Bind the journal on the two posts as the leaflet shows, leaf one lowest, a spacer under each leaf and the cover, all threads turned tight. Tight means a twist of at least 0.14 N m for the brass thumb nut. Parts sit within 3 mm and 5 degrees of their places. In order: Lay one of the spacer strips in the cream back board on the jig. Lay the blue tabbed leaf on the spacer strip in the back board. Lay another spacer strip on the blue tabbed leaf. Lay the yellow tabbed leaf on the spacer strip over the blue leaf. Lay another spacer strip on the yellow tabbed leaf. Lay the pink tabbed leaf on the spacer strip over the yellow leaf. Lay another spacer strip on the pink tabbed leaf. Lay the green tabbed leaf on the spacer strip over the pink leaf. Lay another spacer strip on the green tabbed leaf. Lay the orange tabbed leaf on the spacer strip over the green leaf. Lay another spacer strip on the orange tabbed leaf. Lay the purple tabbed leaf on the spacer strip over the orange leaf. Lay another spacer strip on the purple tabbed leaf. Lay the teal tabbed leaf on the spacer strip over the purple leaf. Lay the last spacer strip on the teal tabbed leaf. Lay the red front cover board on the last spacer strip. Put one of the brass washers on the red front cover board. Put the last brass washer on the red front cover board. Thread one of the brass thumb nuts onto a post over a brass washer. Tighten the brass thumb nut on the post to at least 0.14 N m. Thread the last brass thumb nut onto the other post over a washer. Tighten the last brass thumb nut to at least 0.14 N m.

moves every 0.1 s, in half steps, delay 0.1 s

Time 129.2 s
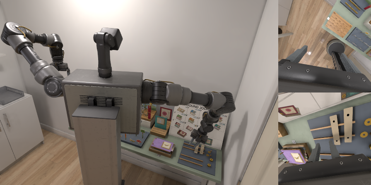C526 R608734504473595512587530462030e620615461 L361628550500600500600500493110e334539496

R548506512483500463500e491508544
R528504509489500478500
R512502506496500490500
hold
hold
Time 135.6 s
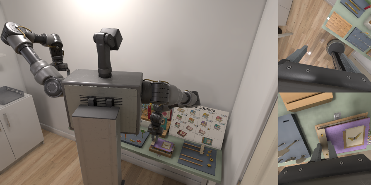C526 R537735514500600500591500460021e592637506 L361628550500600500600500493110e334539496

hold
R500504500
hold
hold
R500502500498498502510
R500502500498498502508
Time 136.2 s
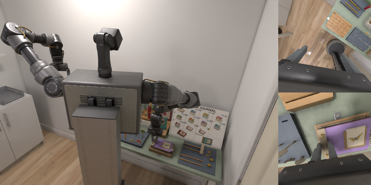C526 R537736514500600500591500460021e591638506 L361628549500600500600500493110e334539496

hold
hold
R500490500500498500500
R500470500500492500500
R504450508500478500500
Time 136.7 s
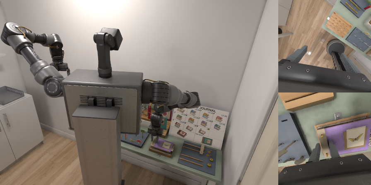C526 R537736514499600500592500461029e592637506 L361628550500600500600500493110e334539496

R509434522500462498500
R517432541500450498500e509440524
R522442553500446500500
R526452561500444500500
R526456563500444500500
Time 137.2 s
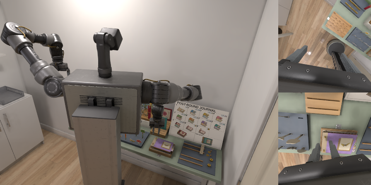C526 R540720521500600500600500494029e594625510 L361628550500600500600500493110e334539496

R526454565500442500500
R526456563500442500500
R526456563500442500500
R526458563500442500500
R524462563500444500486
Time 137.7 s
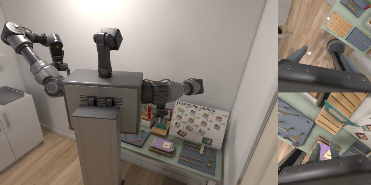C526 R547709538500600500590500544029e596615512 L361628550500600500600500493110e334539496

R524472561500444498500e487466520
R522482561500442498500
R518492559500444500500
R514498548500452500500
R511502536500464500500
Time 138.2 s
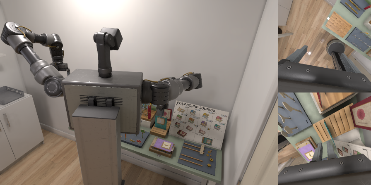C526 R552703554500600500556500583015e592607517 L361628550500600500600500493110e334539496

R507502522502478500500
R504500508502490500500
R502500502
hold
hold
